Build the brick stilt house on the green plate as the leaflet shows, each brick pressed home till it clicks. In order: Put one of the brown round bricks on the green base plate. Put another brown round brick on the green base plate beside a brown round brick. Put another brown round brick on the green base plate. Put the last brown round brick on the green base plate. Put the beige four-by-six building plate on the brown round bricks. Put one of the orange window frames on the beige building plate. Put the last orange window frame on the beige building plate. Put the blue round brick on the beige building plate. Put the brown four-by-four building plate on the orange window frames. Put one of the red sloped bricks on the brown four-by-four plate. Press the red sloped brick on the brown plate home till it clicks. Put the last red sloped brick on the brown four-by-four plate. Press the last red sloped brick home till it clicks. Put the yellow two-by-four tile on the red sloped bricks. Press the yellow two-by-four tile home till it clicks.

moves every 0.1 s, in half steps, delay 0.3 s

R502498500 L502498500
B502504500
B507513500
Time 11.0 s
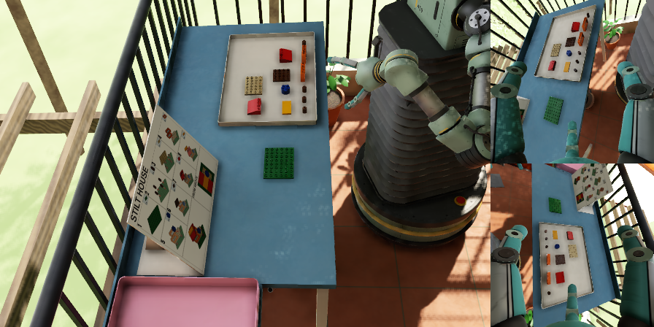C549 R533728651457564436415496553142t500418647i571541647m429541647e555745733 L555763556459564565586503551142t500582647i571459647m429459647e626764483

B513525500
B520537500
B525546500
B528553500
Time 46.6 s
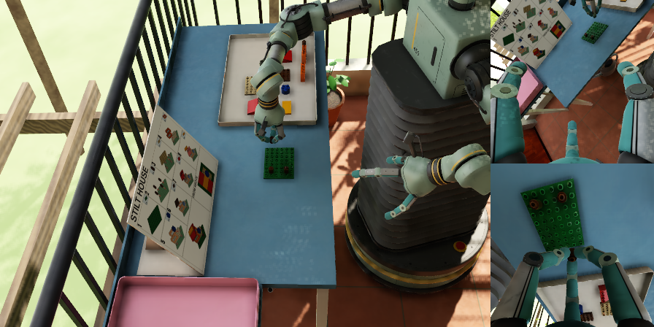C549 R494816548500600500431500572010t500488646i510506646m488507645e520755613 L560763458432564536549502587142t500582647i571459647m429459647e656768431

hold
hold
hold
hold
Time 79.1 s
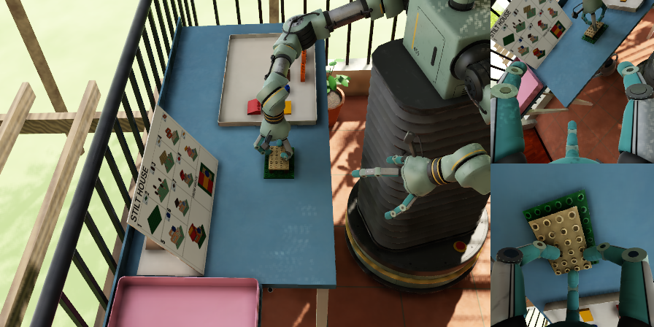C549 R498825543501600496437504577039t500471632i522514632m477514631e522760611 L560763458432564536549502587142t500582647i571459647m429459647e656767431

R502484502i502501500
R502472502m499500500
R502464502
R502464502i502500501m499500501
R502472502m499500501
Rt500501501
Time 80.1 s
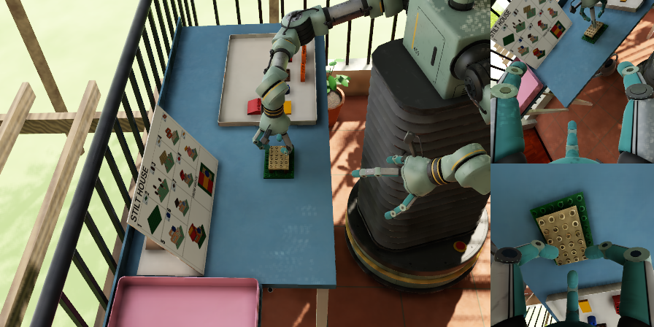C549 R498819543501600496436503577044t500470632i525514632m475515632e521756612 L560763458432564536549502587142t500582647i571459647m429459647e656768431

hold
Rt500517501i501501505m500500505
Rt500513505i505503505m495502505
Rt500514504i506504505m495503505
Rt500516500i507504505m493504505
Ri507504504m494504504
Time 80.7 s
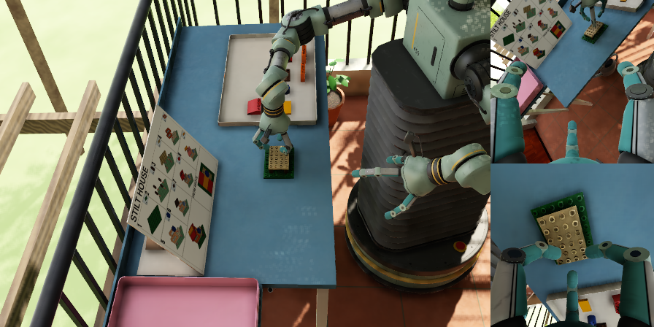C549 R498818543501600496436503577039t500481635i527516636m473516636e521756612 L560763458432564536549502587142t500582647i571459647m429459647e656768431

Rt500509499i506503504m494503504
Rt500503501i506504504m494503504
Ri506503504m494503504
Rt500499502i506503503m494503503
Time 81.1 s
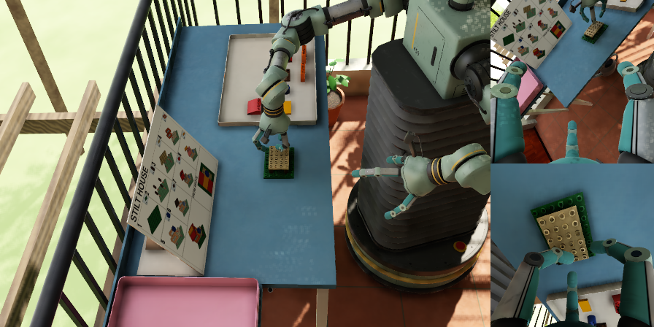C549 R498818543501600496436503577041t500496635i535520641m465520641e521756612 L560763458432564536549502587142t500582647i571459647m429459647e656768431

Rt500497504i506503503m494504503
Rt500495506m495503502
Rt500493507i503502501
Rt500494506
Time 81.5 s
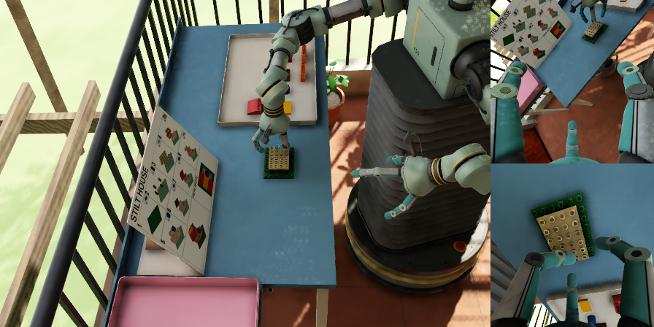C549 R498818543501600496436503577050t500497638i542524645m459524645e521756612 L560763458432564536549502587142t500582647i571459647m429459647e656768431

hold
R501488504
R503472508e497492504
R507462527500514500500
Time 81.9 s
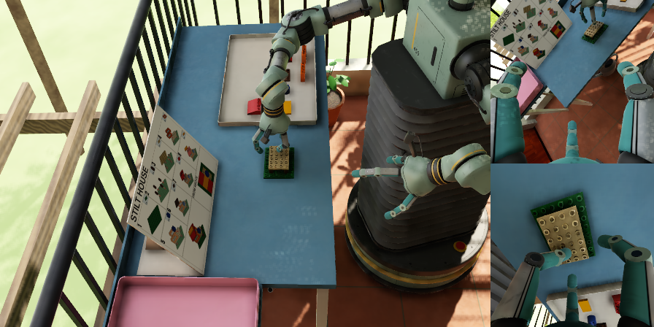C549 R498818543501600496436503577061t500489646i545526647m455526647e521756612 L560763458432564536549502587142t500582647i571459647m429459647e656768431

R513466554500536500500
R519474583500558500500
R525482604500570498500
R527486615500576498500
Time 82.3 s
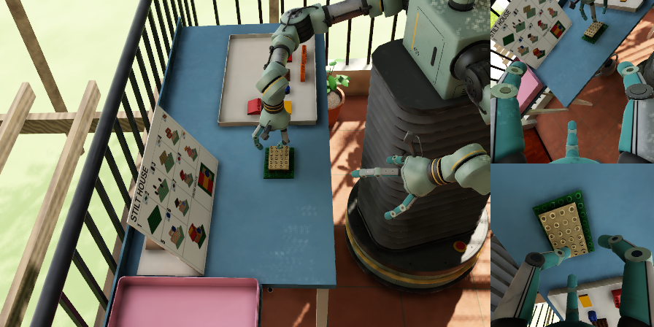C549 R499814546501600496442503581062t500488647i545526647m455526647e520754616 L560763458432564536549502587142t500582647i571459647m429459647e656768431

R527488616500580498500e518520607
R527490618502580498500e525524604
R527490618502582498500
R527490618502580498500
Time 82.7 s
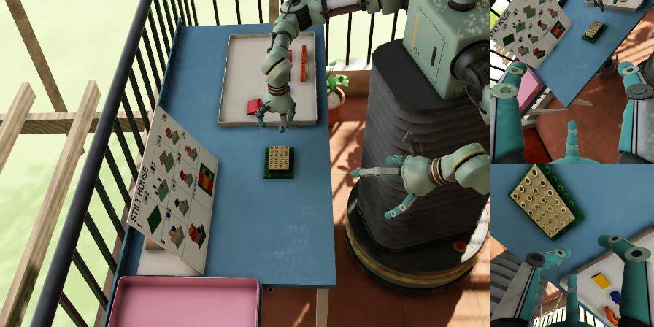C549 R502812561500600496474504597062t500488647i545526647m455526647e521756629 L560763458432564536549502587142t500582647i571459647m429459647e656768431

R527490618500580498500
R529488619500580498500
R529488621500580498500
R527488618502580498500
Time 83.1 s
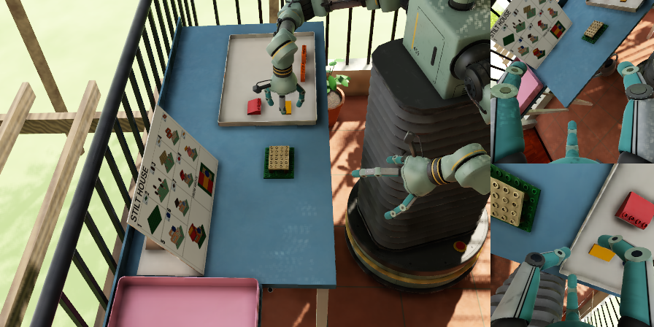C549 R507810583499600497526503597062t500488647i545526647m455526647e527760652 L560763458432564536549502587142t500582647i571459647m429459647e656768431

R527490618503580496500
R527490618503580496500
R527490618500580498500e571502590
R527488618500580498500e575498587
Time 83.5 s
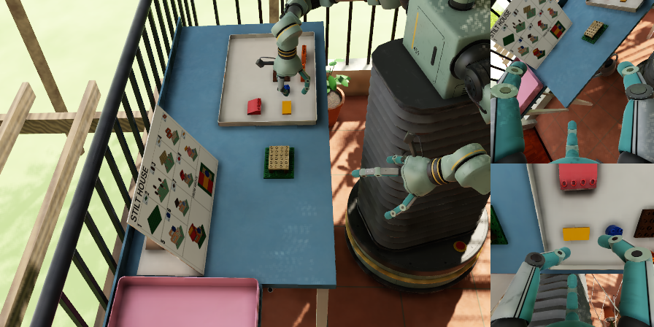C549 R511809603499600498566502575062t500488647i545526647m455526647e536761669 L560763458432564536549502587142t500582647i571459647m429459647e656768431

R527490618500580498500
R527490618502580498500
R527492615502578498500
R524500598502568498500
